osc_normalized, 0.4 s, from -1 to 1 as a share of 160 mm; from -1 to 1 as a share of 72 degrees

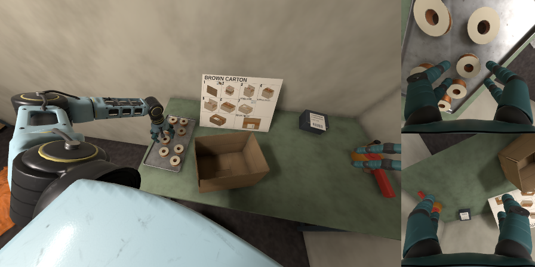R 427 -290 377, 27 7 -96, -2 100 6, 112, tips 18 -66 131, 19 67 131, -19 66 131, -19 -66 131. L 387 420 54, 0 0 -100, -77 64 0, 61, tips 19 39 131, 19 -38 131, -19 -39 131, -19 39 131. Base. Head 29 54. Camera 116 36 678, 50 29 -82, 49 -87 0

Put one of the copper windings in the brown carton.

[0.000, 0.000, 0.000, 0.000, 0.000, 0.000, -1.00, 0.000, 0.000, 0.000, 0.000, 0.000, 0.000, 0.000, 0.000, 0.000, 0.000, 0.000, 0.000, -0.005, -0.006, -0.159, 0.000, 0.000, 0.000, 0.12, 0.000, -0.044, 0.000, 0.000, 0.042, 0.000, 0.000, 0.043, 0.000, 0.000, -0.041, 0.000, 0.000, 0.000, 0.000, 0.000, 0.000]
